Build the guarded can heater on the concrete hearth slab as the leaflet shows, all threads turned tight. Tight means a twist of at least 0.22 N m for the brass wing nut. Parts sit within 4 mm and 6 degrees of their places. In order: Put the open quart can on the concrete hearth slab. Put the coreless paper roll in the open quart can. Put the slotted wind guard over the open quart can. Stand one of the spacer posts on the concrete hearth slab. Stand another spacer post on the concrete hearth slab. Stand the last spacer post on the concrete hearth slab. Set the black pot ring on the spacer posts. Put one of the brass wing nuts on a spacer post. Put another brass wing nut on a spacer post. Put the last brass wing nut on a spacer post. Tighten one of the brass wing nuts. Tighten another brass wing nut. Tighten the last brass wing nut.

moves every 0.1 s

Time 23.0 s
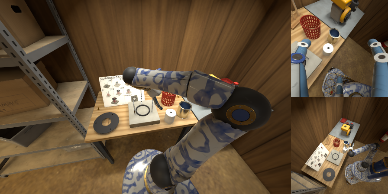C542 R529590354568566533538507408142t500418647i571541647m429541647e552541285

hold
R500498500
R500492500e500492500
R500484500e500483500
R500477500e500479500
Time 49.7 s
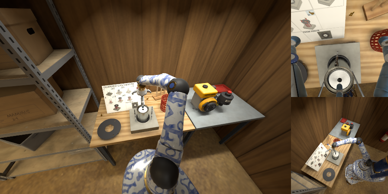C542 R492652419498595531590516459142t500402636i585549636m415549636e537566337

hold
R501491500
R501481501
R506473501500501500500
R513471503499502500500
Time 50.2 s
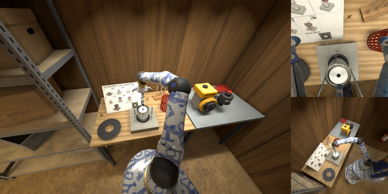C542 R494643419498595531589516458142t500402636i585549636m415549636e537564335

R528482508499504500500
R542496512499506500500
R549503513498506500500
R549504512499506500500
R548508512499506500500
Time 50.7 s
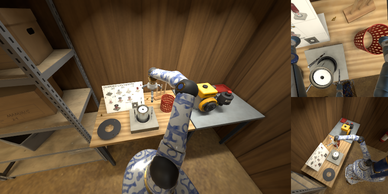C542 R517642425501596529584515449142t500402636i585549636m415549636e545566334

R547514512499506500500
R547517512499507500500
R546517512499507499500
R546518512500506499500
R544518512500506500500
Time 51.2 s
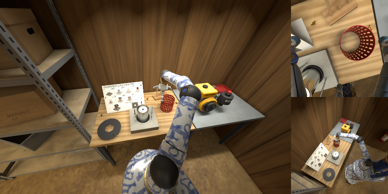C542 R543651432504596527578514439142t500402636i585549636m415549636e554575337

R542517510499506500500
R539516510499506499500e510525507
R529511508500504499500e509521505
R520507505500503499500
R509503502
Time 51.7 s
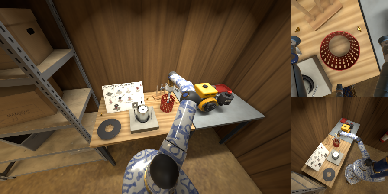C542 R559658436506597524572513432142t500402636i585549636m415549636e558587340

hold
hold
hold
hold
R499507501t500505503i496497503m502499502
R499515501t500510507i491495507m507496506
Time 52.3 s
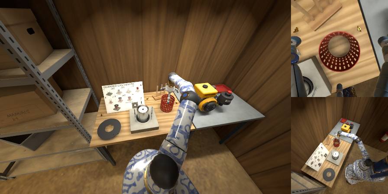C542 R559660437506597525572513432142t500404638i583548638m416549637e558587341

R499522501t500513508i489493508m510494508
R499525500t500511507i489494507m511494508
R499526500t500510504i489494505m511494506
R500525500i490495503m511494504
R500521500t500506501i493496501m510494502
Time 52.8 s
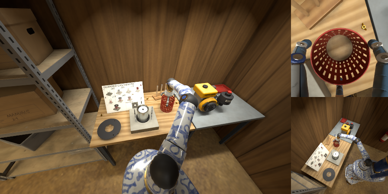C542 R559673437507597525572512432142t500420646i570541645m431540646e559593343

R500515499t500504500i498499501m505497500
R499509500t500501500i496497502m502499501
Rt500498500i488493504m507496503
Rt500502502i480488506m514493505
Rt500507503i477486506m518491505
Rt500509503i480489505
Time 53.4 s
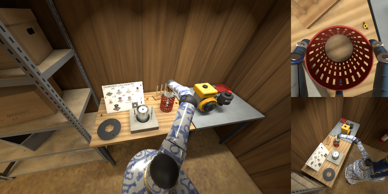C542 R559676437506597525572512432142t500419646i569539645m432538647e559595343

Ri481490505m517493504
Rt500509503
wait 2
R499491500
R497480499501499500500
R492466495501498500500i483488505m516493504
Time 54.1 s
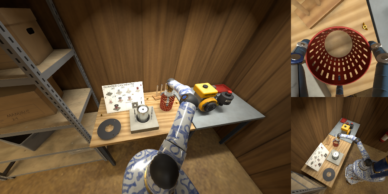C542 R558671436506597525573513433139t500419646i565541646m437538648e559593342

R487457491500496500500i487486505m511492503
R483451489500495500500
R481450488500495500500i489485504m508493502
R482450487500495500500
R481450488500495501500i490485503m507493502
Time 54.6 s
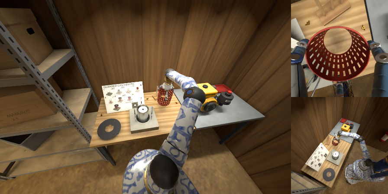C542 R548645430504597526579513440139t500417645i566539647m437536648e558577335

R481451488500495501500
R481451487499495500500
R481451487499496500500i490485503m506493502
R479453487500495501500
R476459485500495501500t501512504i491485503m505493501
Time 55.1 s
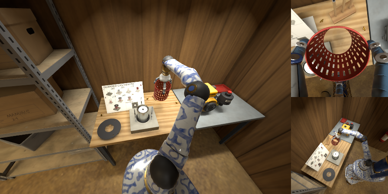C542 R537621423501597526584513448139t500416645i566538647m437535648e554565328

R472466482500495500500
R466475479500495500500
R463484476500495501500t501513504m504493501
R460492474500495501500
R457496472500495501500
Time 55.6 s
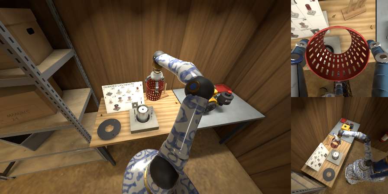C542 R517612410499597526589513456139t500417645i567537647m436534648e549554320

R455498471500495501500
R457498472500495501500
R459498473499495501500
R463498476499495500500
R475500483500496500500
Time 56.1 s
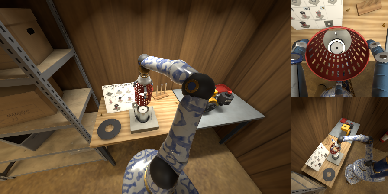C542 R495612396497597525593512464139t500417645i567537647m435534648e543547313

R486502491
R494501496500499501500t501514504i489489503
R498500498t501513504i488493503m511493503
R499499499t501512504
Rt501510503m512492503
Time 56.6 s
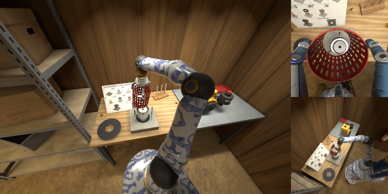C542 R493613394496597526593513466138t500421647i567535647m432535647e542546312

hold
hold
R501500501495500497500
R500503503490500494500
R499513504488500492500t500511503i489492503m513491504
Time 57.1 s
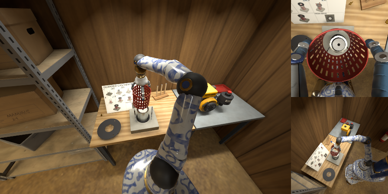C542 R493615395502599516594504465139t500420647i567535647m432535647e540549317

R499523503488500492500
R500534501493500495500
R500543500
R500547499t500510503i489493503m514491504
R499546499
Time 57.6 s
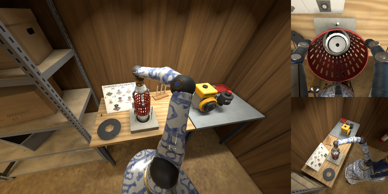C542 R493637395508599507593495465139t500421647i567535647m432535647e538557329

R500546499
R500542499
R500533499
R500524499
R500515499t500511503i489494502m514492503
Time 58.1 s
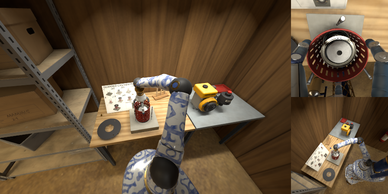C542 R493656395508599507593495465139t500420647i567535647m432535647e539564335

R500510500
R500507500
R500506500
R500503500
R500502500t500509503i488493504m515490504
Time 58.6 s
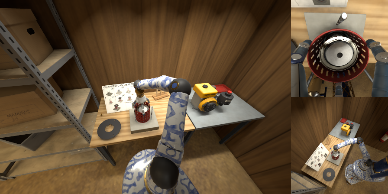C542 R493660395507599507593495465138t500422647i567536647m432536647e539566336

hold
hold
Rt500504501i494496501m507495502
Rt500500499i500499500m500499500
R500501500t500499500i501500500m499500500
R500499500t500498500i501500500m499500500
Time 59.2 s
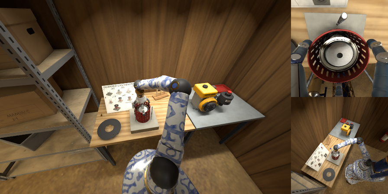C542 R493660395507599507593496465142t500421647i569538646m430538646e539566336

R500493500t500497501i501500501m499501501
R500486500t500497500i502501501m498501501
R500477500t500492496i507505497m493505497
R500469500i507506496m494505496
R500466500i505505496
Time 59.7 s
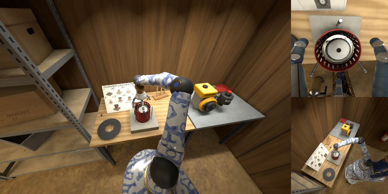C542 R493648395507599507594496465142t500412644i576542644m424542644e539562333

R500469500t500498498m498503498
R500477500
R500484500m500501500
R500492500
hold
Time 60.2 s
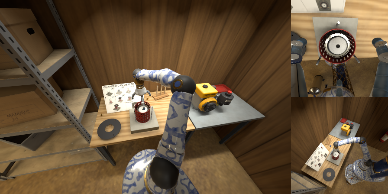C542 R493639395508599507594495465142t500411642i577544642m423544643e538558329

hold
hold
B504497495
B510492487
B517486478
B523480470
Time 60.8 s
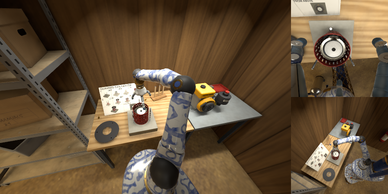C542 R493639395508599507594495465142t500411642i577544642m423544643e538558330

B528474462
B533470456
B537467451
B539465448
B540464446
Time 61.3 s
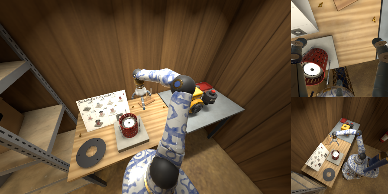C542 R493639395508599507594495465142t500411642i577544642m423544643e539558330

B540463445
B539464447
B537467450
B533470455
B529474462
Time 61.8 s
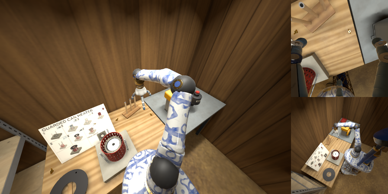C542 R493639395508599507594495465142t500411642i577544642m423544643e538558329

B524479469
B518485477
B510491487
hold
hold
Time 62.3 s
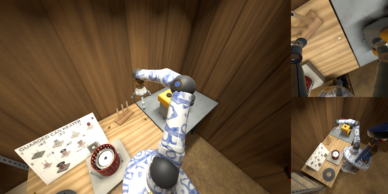C542 R493639395507599507594495465142t500411642i577544642m423544643e538558329

hold
hold
hold
hold
R491501499500496500500t500504503i497499502m504498503
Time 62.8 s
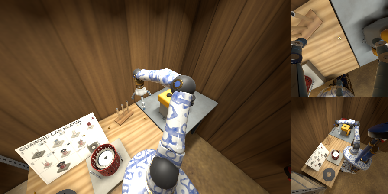C542 R493639395508599507594495465142t500411642i577544642m423544643e538558330

R480504499499490500500t500509504i492496504m509495504
R468506499498484500500t500512504i490495504m512493504
R459508499498480501500i491495503m511494502
R453508499498477501500i492495501m509495500
R451509498497476501500t500502500i490494501m510495500
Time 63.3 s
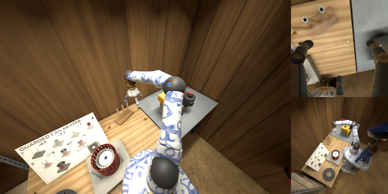C542 R475642394505600506600495496134t500424647i566538647m437536647e530564337

R450509498497475501500t500503500i490494500m509495500
R450509498498475501500t500508500i490494500m510494500
R450509498498476501500t500510500i491495500m510494500
R451510498498476501500t500509500i490494500m510494500
R456513498498477502500t500508500i490494500m510494500
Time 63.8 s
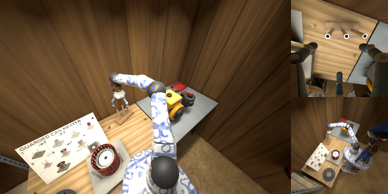C542 R447647393502600502591497542104t500435647i551529647m452528647e512577346

R464515498498480502500t500508500i490494500m510494500
R476514499499484501500t500509500i490494500m510494500
R487513500500490501500t500509500i490494500m510494500
R495508500500495501500t500509500i490494500m511494500
Rt500509500i489494500m511494500
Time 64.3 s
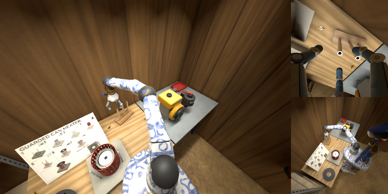C542 R435654393500600499577500564073t500448647i536521647m466519647e503585349

Rt500509500i489494500m511494500
Rt500512500i489494500m510494500
Rt500512499i495497499m505497499
Rt500513499i495497499m504498499
Rt500513500i496498500
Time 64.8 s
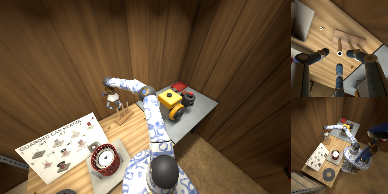C542 R435654393500600500577500564042t500465647i524514646m478513646e503585349

R500499500t500504500i499499500
Rt500505498i490494497m509494497
Rt500503500i499499500m500500501
Rt500505499i496498499m503498499
Rt500510497i490495495m509495495
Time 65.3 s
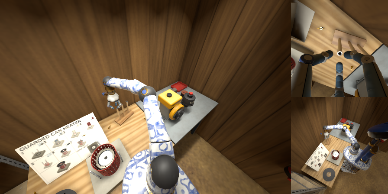C542 R435654393500600500577500564029t500474646i518510646m482510646e503585349

R501503500t500502501i502502501m497502501
R502508500t500499501m495503502
R502513500
R502517500
R502517500
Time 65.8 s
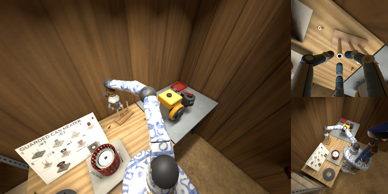C542 R436660393500600500577500564031t500476646i520512646m480512646e504587350

R501513500i501500500
R501508499
hold
R500500500
hold
hold
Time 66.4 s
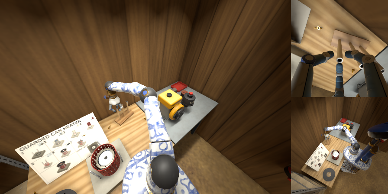C542 R436664393500600500577500564032t500476646i521512647m480512646e504588350

Rt500510500i494496501m506496501
hold
Ri493496501m507496501
Ri493496499m507496499
Rt500501500
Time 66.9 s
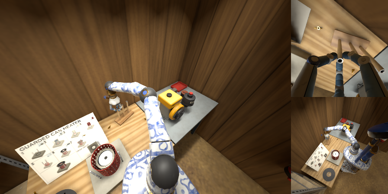C542 R436663393500600500577500564014t500486646i514508648m486508648e504588350

Ri496498499
Rt500502500i494497498m505498498
Rt500503500i492497497m508497497
Rt500504500i490496496m510496496
Rt500504500i489496495m512496496
Rt500505499i488495494m513496495
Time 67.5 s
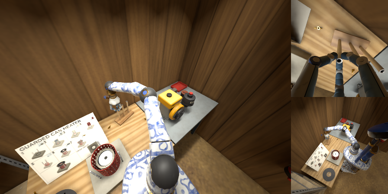C542 R436663393500600500577500564011t500486648i511506648m488506648e504588350

Rt500505497i487495493m514495493
R500499500
R500490500
R500478500
R500465497
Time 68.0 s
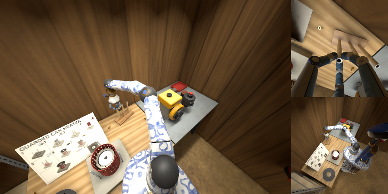C542 R436657393500600500577500564010t500486647i511506647m489506648e504586350

R500456492500499500500
R500458477500497500500
R499465462500495500500
R499468455500494500500
R499469454499494500500
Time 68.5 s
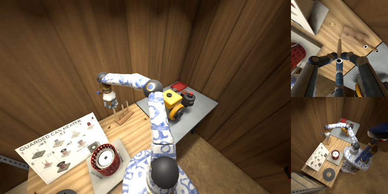C542 R436637376499600501572500570010t500486647i511506647m489506648e509571343

R499470454499495499500
R498469454499495499500
R498469453498494500500
R499469453498494500500
R499469454499494500500e506482483
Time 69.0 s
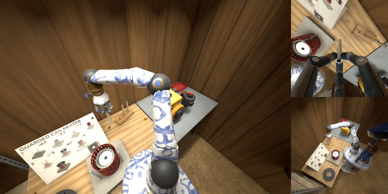C542 R435620350500600501564499577010t500486647i511506647m489506648e514558332

R498469454499494500500e504484483
R498471453499494500500e502484482
R499474452499494500500e502485481
R499480450499494500500e501486482
R498485449499494500500e499488483
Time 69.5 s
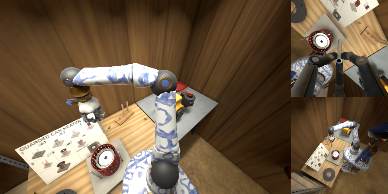C542 R435607324499600501554499584010t500486647i511506647m489506648e516548321

R498490447499494500500e498490484
R498495445498495500500e496491486
R498498444498495500500e494491486
R498499445499494500500e492492485
R498500447499494500500e491493485
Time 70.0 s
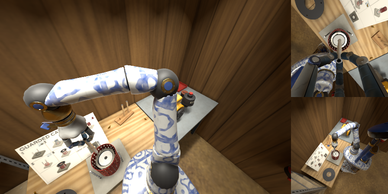C542 R434605294500600501545499589010t500486647i511506647m489506648e514543312

R499500451499495500500e490494486
R499501466499496500500
R499502481
R500502492499499500500
R500501495499499500500
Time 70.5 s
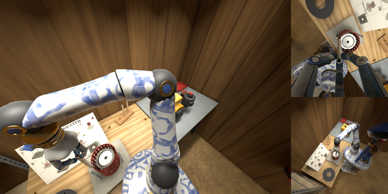C542 R434606280500600501541499591010t500486647i511506647m489506648e510540307

hold
R500499499
hold
hold
R500500500
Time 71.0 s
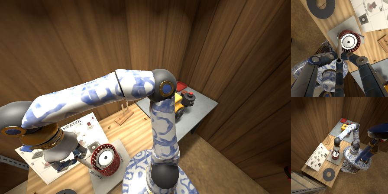C542 R433606280500600500540500592010t500486647i511506647m489506648e510540307

hold
R500501499
R498504496e499497492
R497507492e499493484
R497508491e498494486
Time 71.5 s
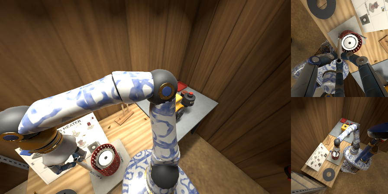C542 R433609278500600500540500591010t500486647i511506647m489506648e510539303

R497507493
R498506497
R500506499
R501507500
R500506500
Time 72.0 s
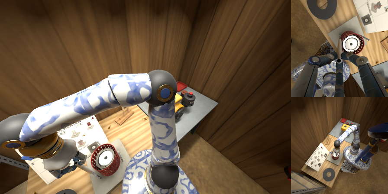C542 R432613276500600500540500591010t500486647i511506647m489506648e509538301

R499504500
R500501500
hold
hold
hold
Re503496487
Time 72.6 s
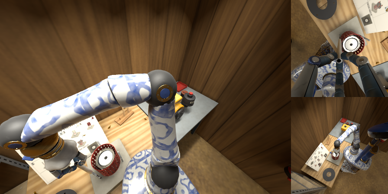C542 R432613276500600500540500591010t500486647i511506647m489506648e509538301

Re506491472
Re507490466
R500499500e506492466
Re504494469
R500499500e503496474
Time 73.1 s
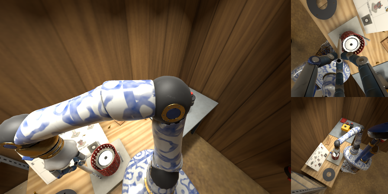C542 R432613276500600500540500591010t500486647i511506647m489506648e511534284

Re502497481
R499506501
R497514501
R497524500
R498532500
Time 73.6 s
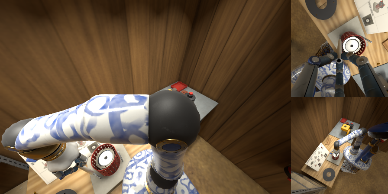C542 R431620276500600500541500591010t500486647i511506647m489506648e509533271

R499540501
R499545500500499501500
R499547500
R499545500
R499540499t500501499i498500499m501499498
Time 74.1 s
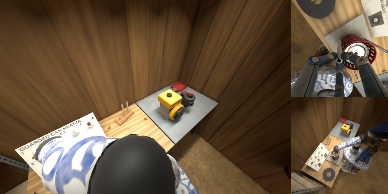C542 R431644277501600500540500592010t500486647i511506647m489506648e495538254

R499532499t500502498i497500498m502499497
R500523499i495499497
R500514499t500503499i494497496m506496496
R500506499i493496496m508495496
R500502499t500502500i492494496m510494496
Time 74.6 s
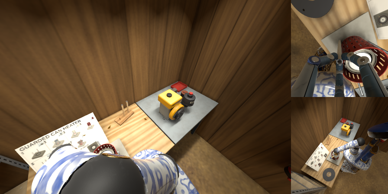C542 R431656277500600500540500592011t500487646i511507646m487507646e488541250

hold
hold
R500499499t500499500i499499500m502499500
Rt500500499i499500500m501500500
R499498499t500500499i500500499m500500499
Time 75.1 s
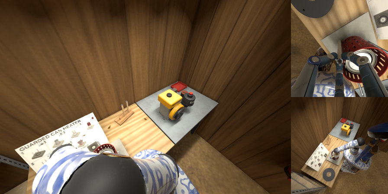C542 R431656277500600500540500592013t500486647i512507648m487507648e488541250

R499497500t500499500i500500499m499500499
R500494500t500498500i501500499m499500499
R501490500t500497501i502501500m499501500
R501484500t500495501i504503500m497502500
R500481501t500494500i506504500m495503500
